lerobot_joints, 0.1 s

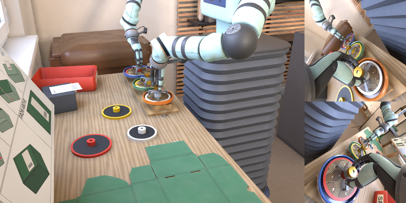R joints 66 74 -100 113 121 -29 -57, 342 -222 88, 0 -2 -100, 3 100 -2, 37, tips 13 14 104, 20 64 105, 5 64 105. L joints 44 52 -67 113 87 -54 -13, 345 88 88, 1 0 -100, -3 100 0, 37, tips 13 -14 104, 20 -64 105, 5 -64 105. Torso joints 305. Base. Camera 671 1127 529, -25 -87 -42, -96 29 -2
{"right_j1.pos": 65.6, "right_j2.pos": 74.4, "right_j3.pos": -100.0, "right_j4.pos": 112.7, "right_j5.pos": 120.8, "right_j6.pos": -28.7, "right_j7.pos": -57.3, "right_grip.pos": 46, "right_thumb_x.pos": 12.8, "right_thumb_y.pos": 14.5, "right_thumb_z.pos": 104.3, "right_index_x.pos": 19.9, "right_index_y.pos": 64.0, "right_index_z.pos": 105.2, "right_middle_x.pos": 5.3, "right_middle_y.pos": 64.3, "right_middle_z.pos": 105.1, "left_j1.pos": 44.4, "left_j2.pos": 52.3, "left_j3.pos": -67.0, "left_j4.pos": 113.3, "left_j5.pos": 87.2, "left_j6.pos": -53.8, "left_j7.pos": -13.2, "left_grip.pos": 46, "left_thumb_x.pos": 12.8, "left_thumb_y.pos": -14.4, "left_thumb_z.pos": 104.4, "left_index_x.pos": 20.2, "left_index_y.pos": -64.0, "left_index_z.pos": 105.0, "left_middle_x.pos": 5.5, "left_middle_y.pos": -64.2, "left_middle_z.pos": 105.2, "t1.pos": 304.8, "forward.pos": 0.0, "left.pos": 0.0, "turn_left.pos": 0.0}

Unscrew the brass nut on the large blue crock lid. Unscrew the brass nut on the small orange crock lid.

{"right_j1.pos": 72.2, "right_j2.pos": 75.2, "right_j3.pos": -111.0, "right_j4.pos": 117.1, "right_j5.pos": 99.6, "right_j6.pos": -13.2, "right_j7.pos": -33.4, "right_grip.pos": 46, "right_thumb_x.pos": 12.8, "right_thumb_y.pos": 14.2, "right_thumb_z.pos": 104.2, "right_index_x.pos": 19.9, "right_index_y.pos": 63.9, "right_index_z.pos": 105.2, "right_middle_x.pos": 5.3, "right_middle_y.pos": 64.3, "right_middle_z.pos": 105.2, "left_j1.pos": 48.5, "left_j2.pos": 50.6, "left_j3.pos": -68.9, "left_j4.pos": 108.1, "left_j5.pos": 102.8, "left_j6.pos": -58.6, "left_j7.pos": -32.2, "left_grip.pos": 46, "left_thumb_x.pos": 12.6, "left_thumb_y.pos": -14.1, "left_thumb_z.pos": 104.5, "left_index_x.pos": 20.3, "left_index_y.pos": -63.6, "left_index_z.pos": 105.1, "left_middle_x.pos": 5.5, "left_middle_y.pos": -63.8, "left_middle_z.pos": 105.1, "t1.pos": 304.8, "forward.pos": 0.0, "left.pos": 0.0, "turn_left.pos": 0.0}
